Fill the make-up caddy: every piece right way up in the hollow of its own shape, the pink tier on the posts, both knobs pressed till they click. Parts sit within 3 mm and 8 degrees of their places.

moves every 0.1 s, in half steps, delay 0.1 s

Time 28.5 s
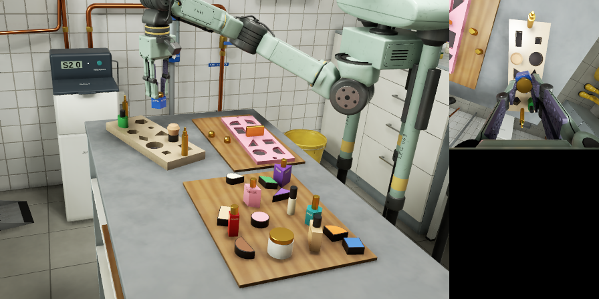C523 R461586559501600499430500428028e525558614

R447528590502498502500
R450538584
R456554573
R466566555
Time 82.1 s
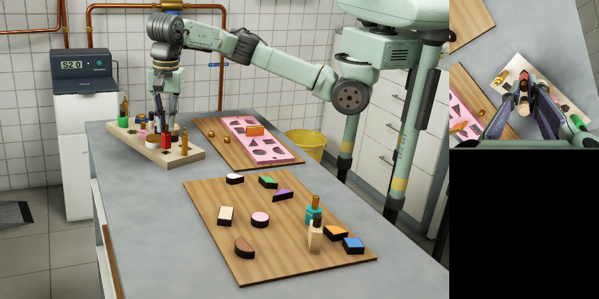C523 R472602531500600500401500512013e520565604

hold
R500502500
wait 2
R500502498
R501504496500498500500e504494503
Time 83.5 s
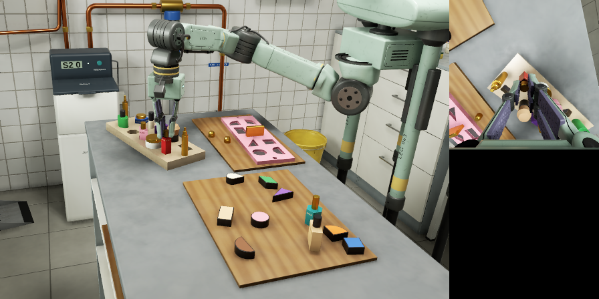C523 R472605530500600500401500510013e520563605

R500516500
R500508500
R500506500
hold
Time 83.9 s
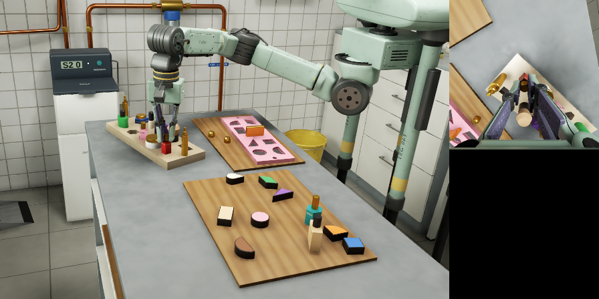C523 R472608530500600500401500510013e520564605

hold
R500500500500500500510
R500500500500500500507
hold
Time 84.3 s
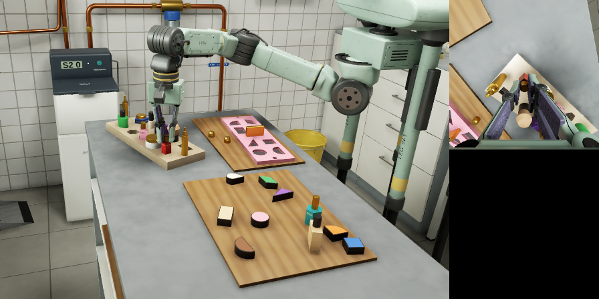C523 R472609530500600500401500510018e520564605

hold
hold
hold
R500480500
R502458498
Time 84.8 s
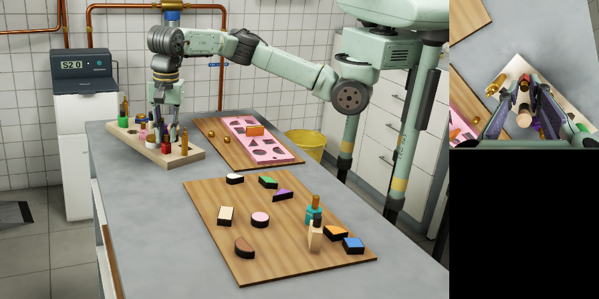C523 R472607530500600500401500510020e520564605

R512440490
R526434478
R550448458500502500500
R571470444500504500503
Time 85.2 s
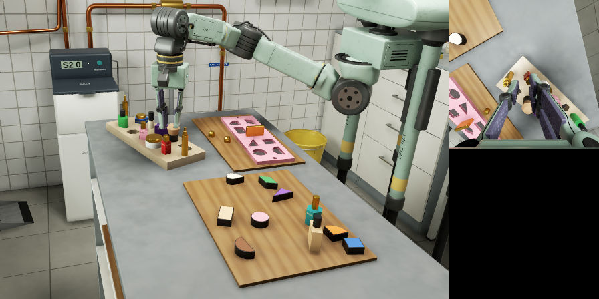C523 R478595526500600500401500511021e521557601

R581490434500506500500
R584498430500506500500
R584500432500506500500
R583500434500506500500
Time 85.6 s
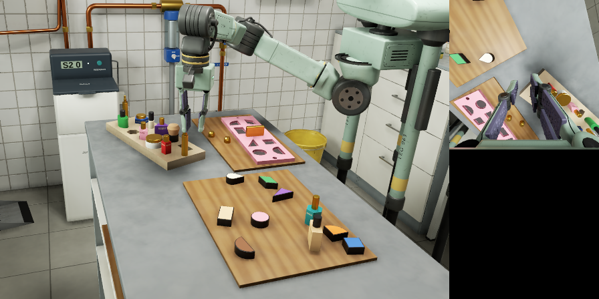C523 R496594511499600500401499515023e522554595

R583500434500506498500
R584500432498508498500
R586500430498508498500
R583500434500506500500
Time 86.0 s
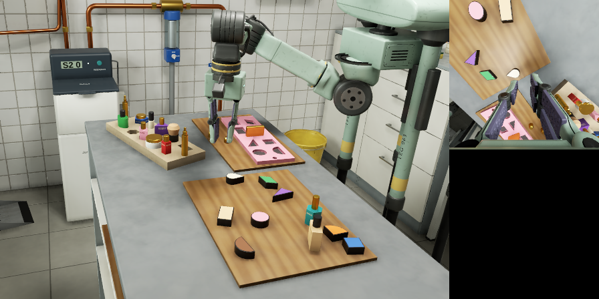C523 R513594497500600500402500520024e522551585

R584500432500506500500
R581500434498506500500e500504435
R584500432498506500500e497518426
R584502432500506500500e506508424
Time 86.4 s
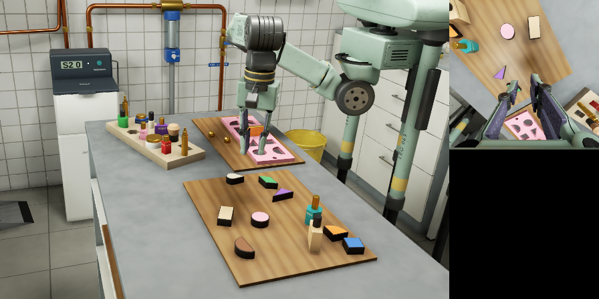C523 R531594483500600500403500524023e522550571

R584504432500506500500e516496424
R584506432498506500500
R583510434498506500500
R576514439500506500500
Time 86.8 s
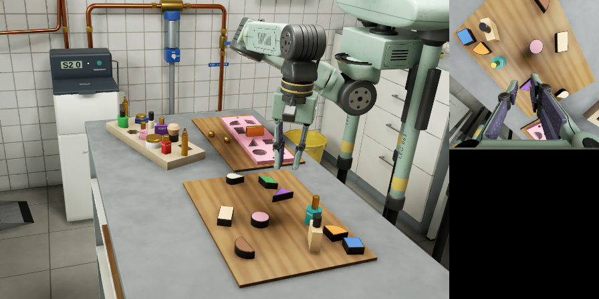C523 R548595469499600500404499529024e527549555

R565522447e514526433
R546526462e503538450
R526528478498500498500e499528473
R512522490e498514491
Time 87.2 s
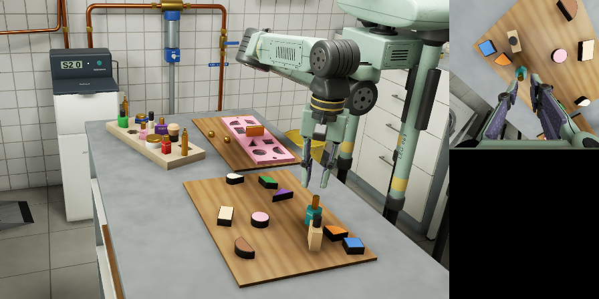C523 R559600460500600500405500530023e529554544

R502512498e496508499
R500506500
hold
hold
